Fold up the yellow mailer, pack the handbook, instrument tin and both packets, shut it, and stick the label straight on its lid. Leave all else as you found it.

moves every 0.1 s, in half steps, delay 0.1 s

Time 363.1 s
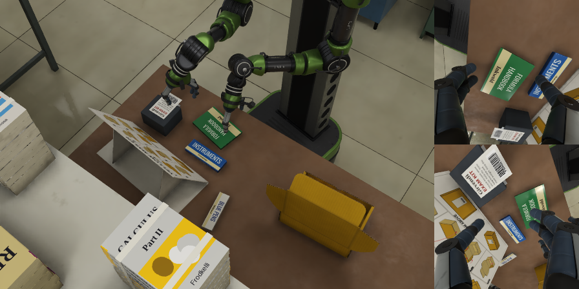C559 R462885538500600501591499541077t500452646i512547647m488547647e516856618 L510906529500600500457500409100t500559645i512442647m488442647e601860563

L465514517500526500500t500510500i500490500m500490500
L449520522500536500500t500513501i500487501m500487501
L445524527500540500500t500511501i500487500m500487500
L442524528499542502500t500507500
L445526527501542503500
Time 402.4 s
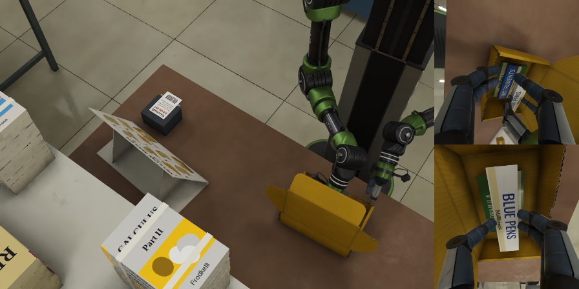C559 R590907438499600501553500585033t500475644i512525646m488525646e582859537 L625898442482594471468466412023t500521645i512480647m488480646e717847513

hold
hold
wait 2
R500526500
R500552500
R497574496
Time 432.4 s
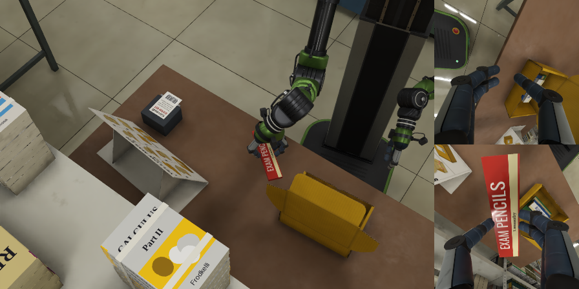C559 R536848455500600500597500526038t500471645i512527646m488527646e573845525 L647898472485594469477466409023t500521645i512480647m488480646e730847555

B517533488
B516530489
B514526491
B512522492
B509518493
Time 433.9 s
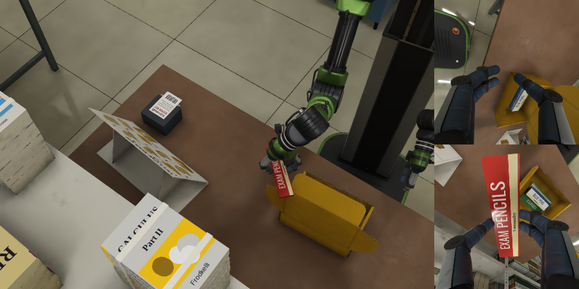C559 R544848441500600500598500521038t500471645i512527646m488527646e587845508 L656898452484594470472466410023t500521645i512480647m488480646e745847528

R585484541494462499500
R620488556492446498500
R633498561491440500500
R634522555493442501500
R628548545496444502500
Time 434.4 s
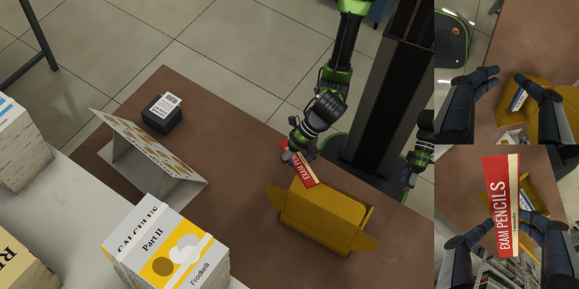C559 R562846449501600496588501547038t500471645i512527646m488527646e593851516 L656898452484594470472466410023t500521645i512480647m488480646e745847528

R617578529501450503500
R602602514504458505500m500481494
R583618496505464503500
R565628482505468503500
R548632468504472500500
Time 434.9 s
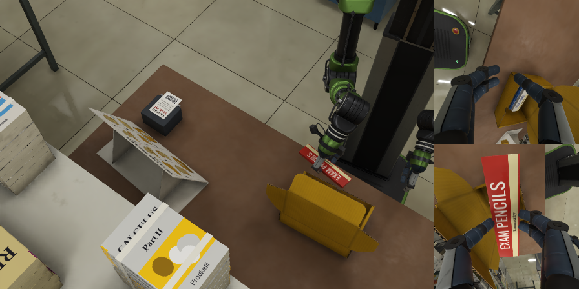C559 R583864452499600497570503572038t500471645i512527646m488526646e603858535 L656898452484594470472466410023t500521645i512480647m488480646e745847528

R536636456503474499500
R524638449501478498500
R514638446501480498500
R510640450501484498500
R505634459498488499500
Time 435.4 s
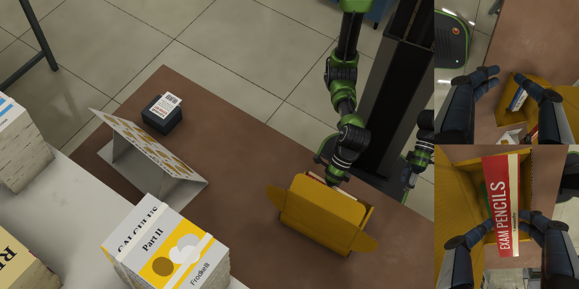C559 R589891443499600500557500582038t500471645i512527646m488526646e605859540 L656898452484594470472466410023t500521645i512480647m488480646e745847528

R503598474498492499500
R501556487
hold
hold
hold
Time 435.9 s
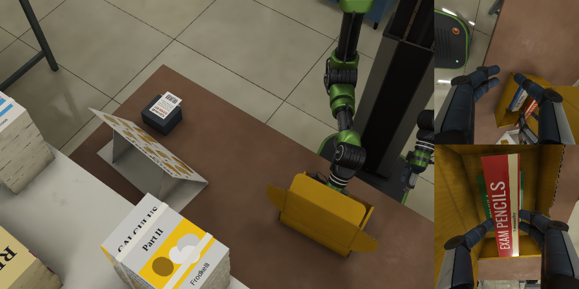C559 R590906438500600500553500585038t500471645i512527646m488526646e605859539 L656898452484594470472466410023t500521645i512480647m488480646e745847528

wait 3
R499498502
hold
hold
R502520501
R503544499
R502564497
R499568493
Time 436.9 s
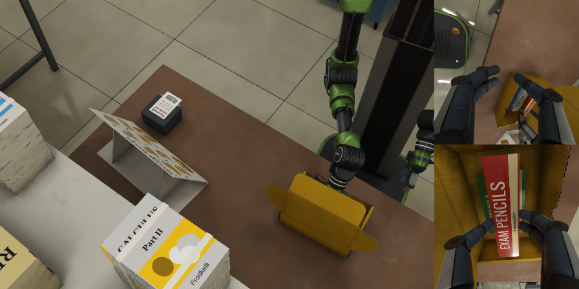C559 R590910438500600500553500585038t500471645i512527646m488526646e605859539 L656898452484594470472466410023t500521645i512480647m488480646e745847528

R498556495
R499540497
R500522500
hold
hold
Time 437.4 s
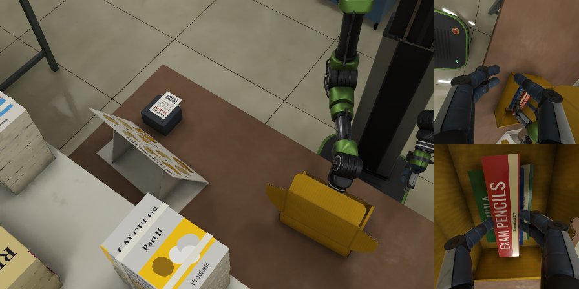C559 R590920437500600500553500585038t500471645i512527646m488526646e605858538 L656898452484594470472466410023t500521645i512480647m488480646e745847528

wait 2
Rt500516496i500486496m500486496
Rt500506499i500495499m500495499
Rt500499500i500501500m500501500
Rt500498500i500502500m500502500
Rt500497500i500503500m500503500
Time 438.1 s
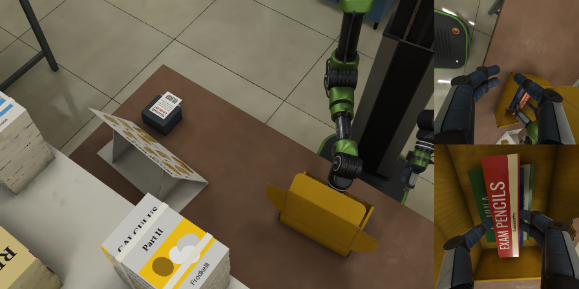C559 R590920437500600500553500585042t500469645i512528646m488528646e605858538 L656898452484594470472466410023t500521645i512480647m488480646e745847528

Rt500497500i500504500m500504500
Rt500495500i500505500m500506500
Rt500497500
Ri500503500
hold
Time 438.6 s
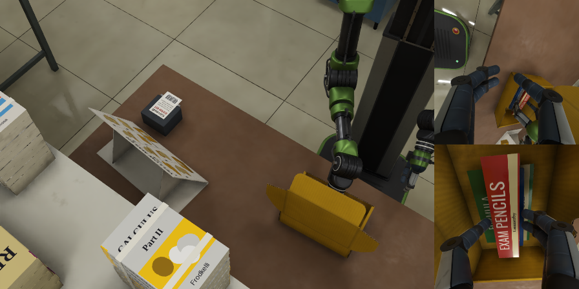C559 R590920437500600500553500585053t500464645i512534646m488534646e605858538 L656898452484594470472466410023t500521645i512480647m488480646e745847528

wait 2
R502450505 Lt500502500i500498500m500498500
R503402511
R506372533500504500500 Lm500498500
R510378563500508500500
R515414603500514500500
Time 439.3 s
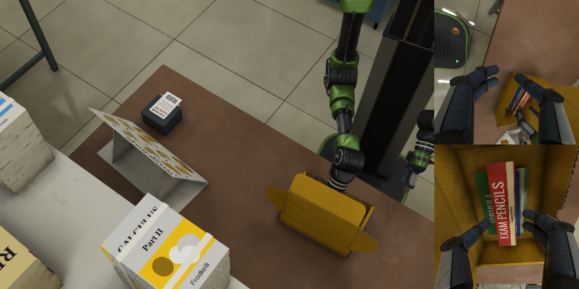C559 R590909438500600500553500585053t500464645i512535646m488535646e605859539 L656898452484594470472466410027t500523645i512479647m488479647e745847528

R519450625500518500500
R514480605502516501500
R508492564
R503498527
hold
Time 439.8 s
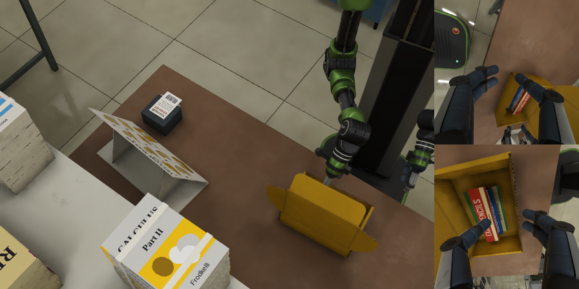C559 R593898456499600499561501579053t500464645i512535646m488535646e606860555 L656898452484594470472466410027t500523645i512478647m488478647e745847528

hold
hold
hold
hold
L500498504
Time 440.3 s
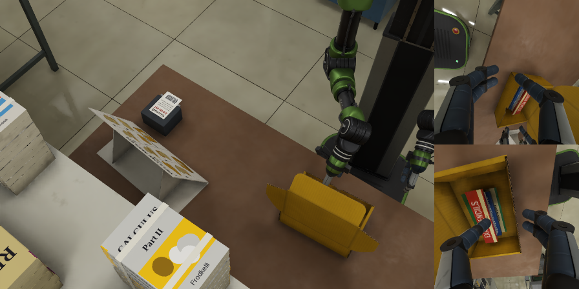C559 R593898457499600500562500579053t500464645i512535646m488535646e606860556 L656898452484594470472466410027t500523645i512478647m488478647e745847528

R501500503
hold
hold
hold
L501498503 B504498497
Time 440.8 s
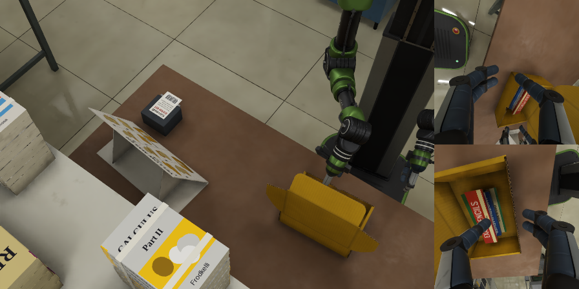C559 R593898457499600500562500579053t500464645i512535646m488535646e606860556 L656898452484594470472466410027t500523645i512478647m488478647e745847527

B515494489
B528489480
B534487475
L489504492 B530488478
B517493488
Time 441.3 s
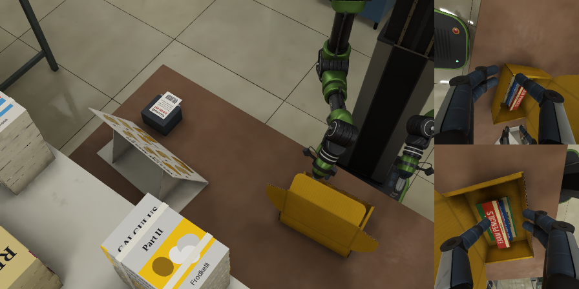C559 R579898454499600500566500575053t500464645i512535646m488535646e598860552 L641898446482594471467466412028t500523645i512478647m488478647e736847517

hold
hold
hold
R503498499500500500500
hold
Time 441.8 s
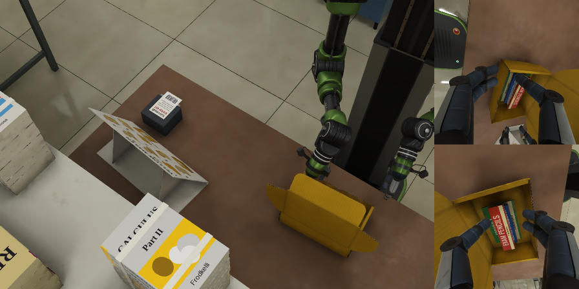C559 R577897455499600500567501574053t500464645i512535646m488535646e595860551 L639897446481594471466466413028t500523645i512478647m488478647e733847513

hold
hold
hold
hold
hold
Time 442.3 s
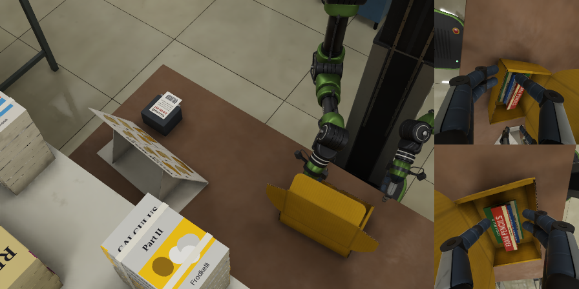C559 R575898453500600500567500574053t500464645i512535646m488535646e595860550 L637898444482594471466466412028t500523645i512478647m488478647e732847513

R501500503
hold
hold
E506501
E526506
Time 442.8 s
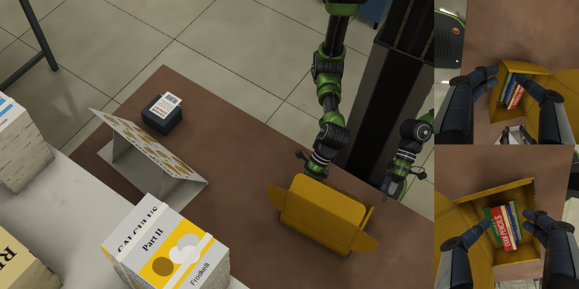C559 R575898453500600500567500574053t500464645i512535646m488535646e595860551 L638898444482594471466466412028t500523645i512478647m488478647e732847513

E558514
E591522
E613528
E618529
E603525
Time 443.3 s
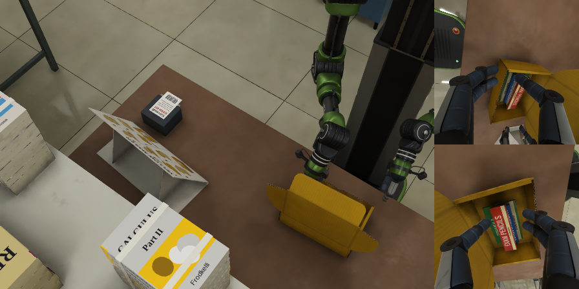C559 R575898453500600500567500574053t500464645i512535646m488535646e595860551 L638898444481594471466466412028t500523645i512478647m488478647e732847513

E571517
hold
hold
hold
hold
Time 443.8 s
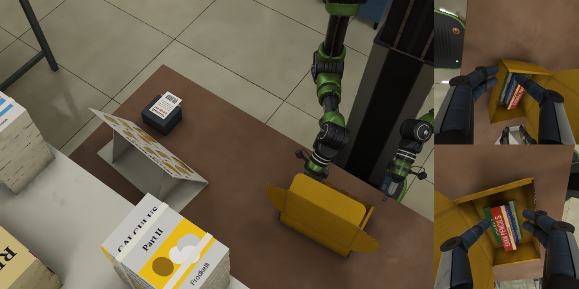C559 R575898453500600500567500574053t500464645i512535646m488535646e595860551 L638898444481594471466466412028t500523645i512478647m488478647e732847513

hold
hold
R469470505489506492500t500501500i500499500m500499500 L492468464505490502500
R437442507478510482500t500509500i500490500m500490500 L486436427513482505500
R411416508470514474500t500511500i500488500m500489500 L477408394519478509500
R400408509469514472500t500508500i500493500m500493500 L476398383523482511500
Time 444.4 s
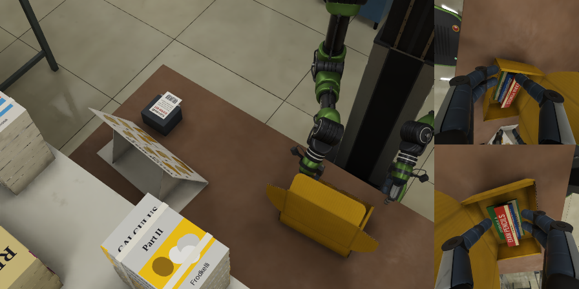C559 R571893454505600494569501572044t500469645i512530646m488530646e595860551 L637893438482595474471469409028t500523645i512478647m488478647e727849514

R397406506472512473500t500508498i500494499m500494499 L474396378525490515500
R397406502474508477500t500502500i500498500m500498500 L476396374526496519500
R399406496476504478500t500507499i500494499m500495499 L476400372528506522500
R399408492477500480500t500517494i500486496m500487496 L475404370530514526500
R398414484479496479500t500502500i500498500m500498500 L467416368533522529500
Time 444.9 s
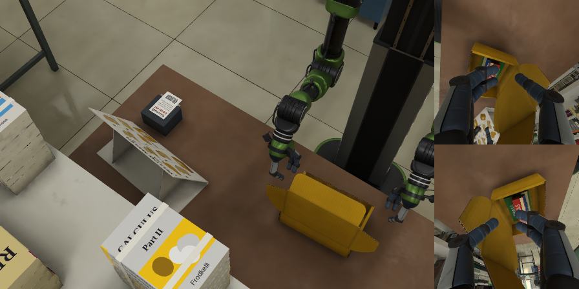C559 R551875453522594475574501567025t500479644i512521646m488521645e593860547 L631873414472595491479484404028t500523645i512478647m488478647e697859504

R400428476481492478500t500494503i500504502m500503502 L457432370537528531500
R429476462484490481500t500490504 L442482399531528528500
R464524455489490485500 L435530436524524522500
R493540466 L447546472516514515500
R503528483
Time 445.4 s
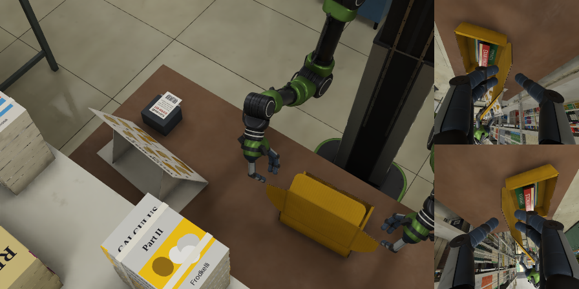C559 R536868446536587467570499571027t500477645i512522647m488522647e581858535 L620867393456588517464500407028t500523645i512478647m488478647e681858473

L488514503502502504500
hold
L499502503
hold
hold
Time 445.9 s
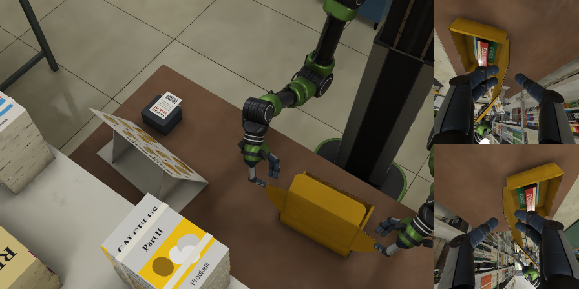C559 R537870445536587466570499572028t500477645i512522647m488522647e581858535 L618870393454587519462501407028t500523645i512478647m488478647e680857471

hold
R503498501
R503496501
L503498501
hold
